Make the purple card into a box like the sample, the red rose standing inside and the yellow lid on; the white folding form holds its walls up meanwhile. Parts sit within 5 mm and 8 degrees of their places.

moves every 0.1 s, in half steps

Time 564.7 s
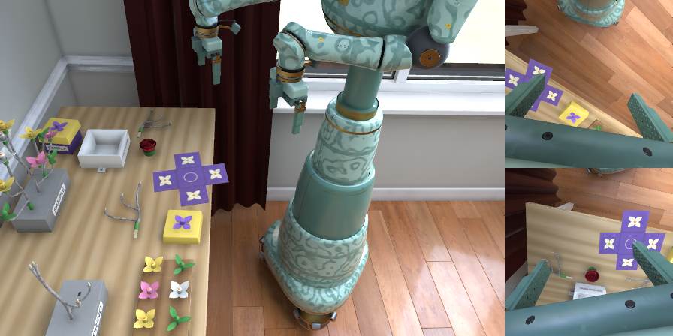C545 R474675530500600500544500410110e540606557 L529669463500600500545500411110e600607450

hold
R497492493500490500500 L512504493
R493480481500478500500 L529512485
R487466468500462500500 L549524472
R483456456500448500500 L566532462
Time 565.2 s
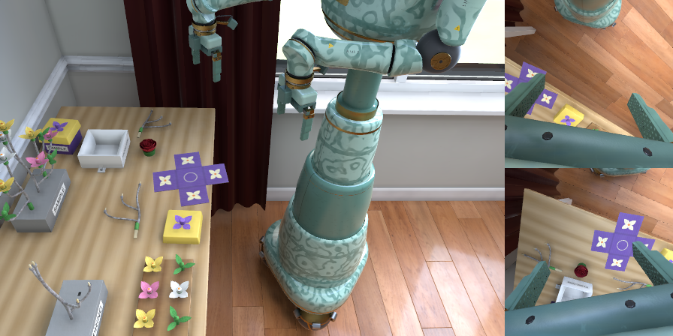C545 R472671525500600500561500421110e538605556 L536673460500600499545500411110e605608448

R481450449500440500500 L576536456
R479446448500438500500 L580536454
R479446448500438500500 L582536455
R481448449498438499500 L582538455
R481448449498438499500 L582538455
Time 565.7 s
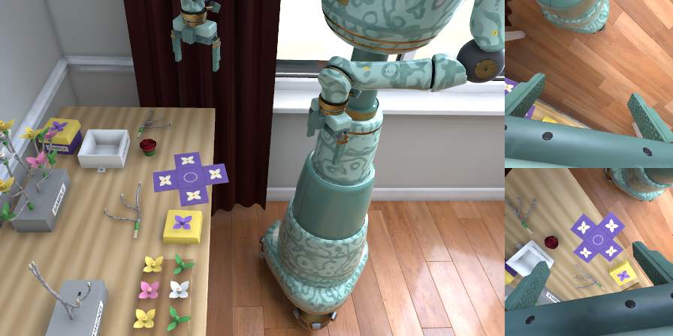C545 R467657511500600500594500466110e529602551 L557682448500600499545500410110e624606437

R479448448500438500500 L581538453
R481448449500438500500 L579536456e551478455
R481450452500442500500 L572534459
R483458460500452500500 L561528466
R488470471500464500500 L545520475
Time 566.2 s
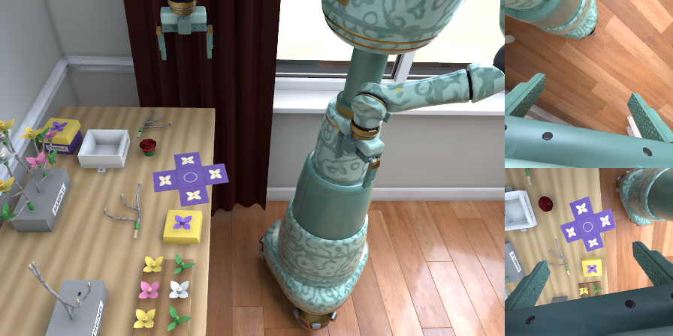C545 R462645499500600500599500516110e519597544 L575691437500600499544500410110e637601427

R492482483500478500500 L529512485
R497492493
hold
hold
hold
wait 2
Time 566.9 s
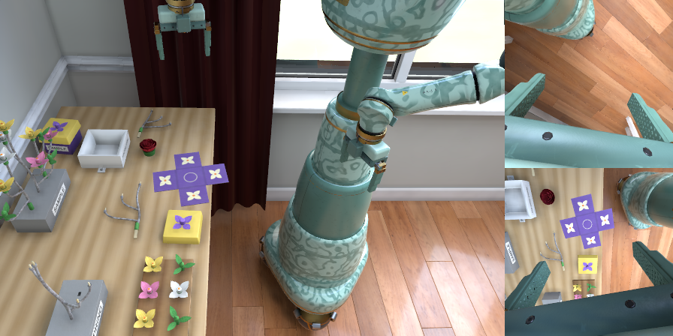C545 R462643497500600500598500522110e517596542 L578692436500600499544500410110e639600426

R500504500 L500504500
R500512500e498512503 L500512500e501514506
R500520500e498522503 L502520501e503524509
R500528500e501532503 L502528501e503532509
R500534500e501536503 L500534500e502536508
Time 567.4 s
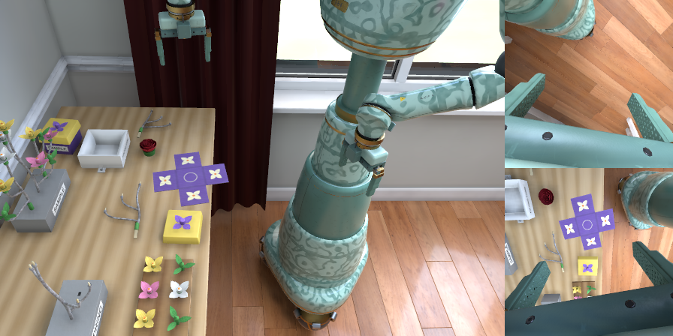C545 R462648497500600500598500522110e517599543 L578697436500600500544500410110e639604427

R501542503e501542503 L500542500e500542507
R499548502e501544503 L502548501e499546509
R500552500e498544503 L502552501e497546508
R500550500e499544502 L500550500e497546508
R500542500e501544503 L498542499e501544506
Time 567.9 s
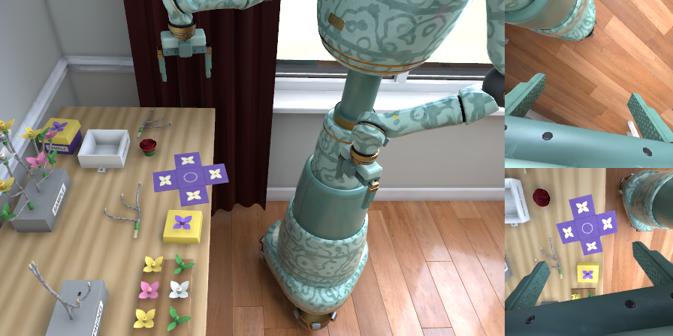C545 R461661498500600500598500522110e517610544 L578710436500600500544500410110e639615429

R501544498e502544501 L500544500e501544506
R500540500e500544500 L502542501e502544504
R500540500e500544500 L500542500e502544504
R500542500e501544503 L500542500e502544504
R502546501e501544503 L500544500e499544504
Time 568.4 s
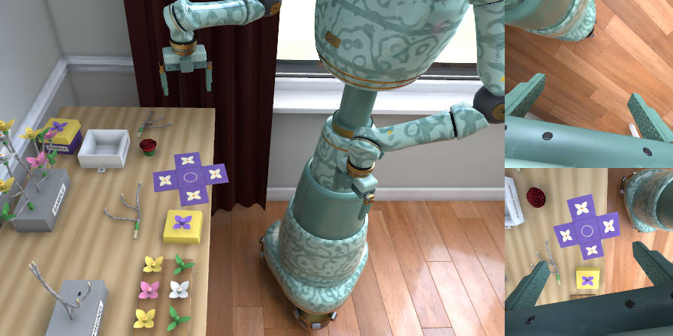C545 R461673497500600500598500522110e517622544 L578722436500600499544500410110e639627430

R502544501e501544503 L502542501e499544504
R500540500e500544500 L502540501e502542504
R500542500e500544500 L500542500e499544504
R501542498e500544500 L500542500e499544504
R500544500e499544502 L500544500e499544504
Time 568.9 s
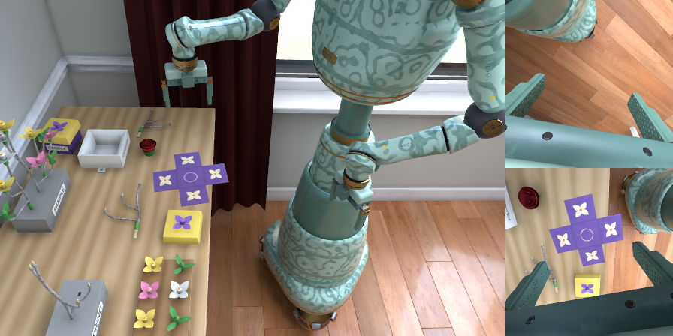C545 R462684497500600500598500522110e517633544 L578733436500600499544500410110e639639431

R500542500e499544502 L502542501e501544503
R500540500e500544500 L502540501e501544503
R500542500e500544500 L500542500e501544503
R502546501e501546503 L500546500e498544503
R502544501e501546503 L500542500e499544504
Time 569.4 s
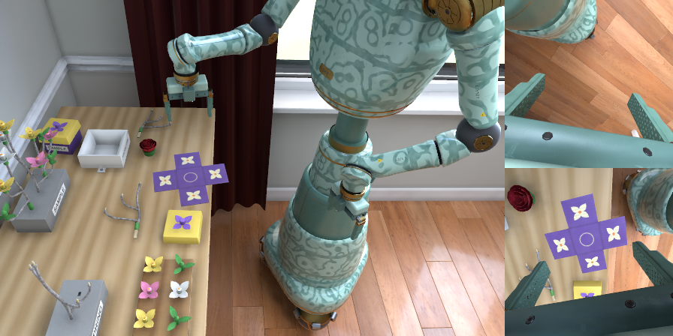C545 R462696498500600500598500522110e516645544 L578744436500600499544500410110e639650432

R500542500e499544502 L500540500501500498500e499544504
R500542500e499544502 L500542500e499544504
R500542500e499546502 L500544500e501542503
R500544500e500546500 L500544500e502542504
R500542500e500546500 L500540500e502542504
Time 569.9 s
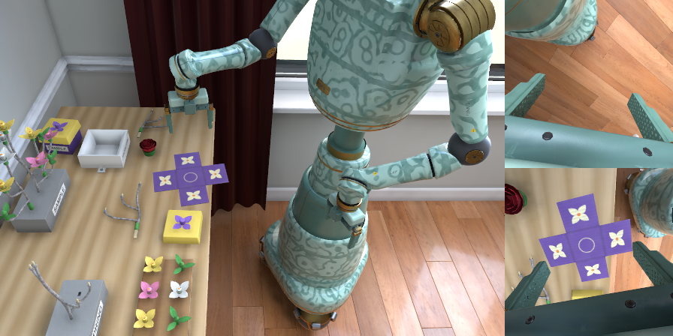C545 R461707497500600500598500522110e516657544 L578756436501600500544500410110e639661433

R502542501e499546502 L500542500e501542506
R502540501e499546502 L500542500e502542504
R500542500e499546502 L500544500e501542506
R500544500e499546502 L500542500e501542506
R500540500e498546503 L502540501e503540507
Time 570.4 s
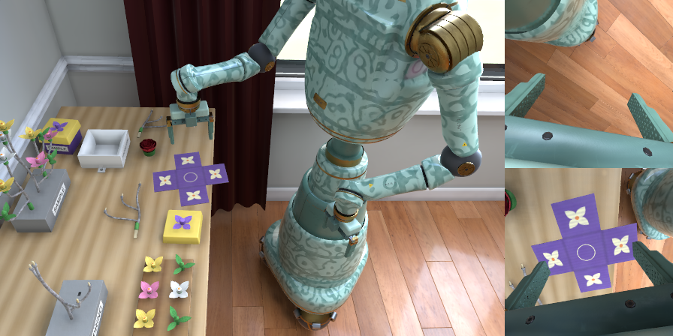C545 R462718497500600500598500522110e516669545 L578767436501600500544500410110e639673435

R500532500e497546501 L500534500e506540506
R499524502e497540501 L500526500e506534506
R500516500e499526502 L499516502e505522508
R500508500e499510502 L499508502e502510508
hold
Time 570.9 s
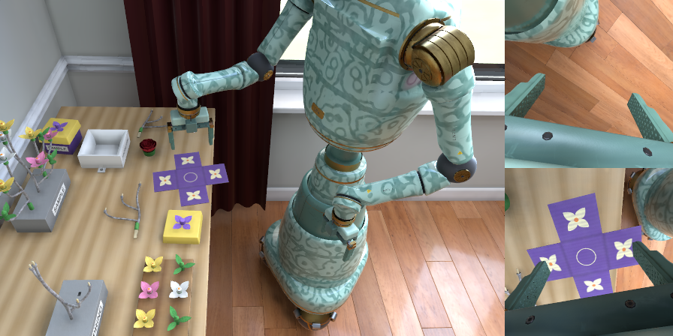C545 R461723497500600500598500522110e515677545 L578772436500600500544500410110e640680436

hold
R487516508500500500488
R475532517
R473552516
R482566510
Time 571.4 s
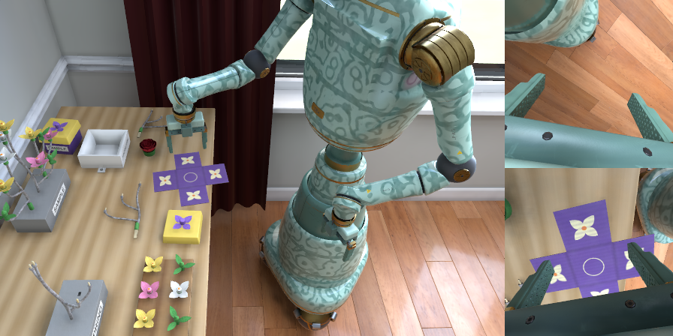C545 R458729500500600500598500522098e512676546 L578772436501600500544500410110e640680437

R492574505
R499572502
R501558498
R501540498
R501526498
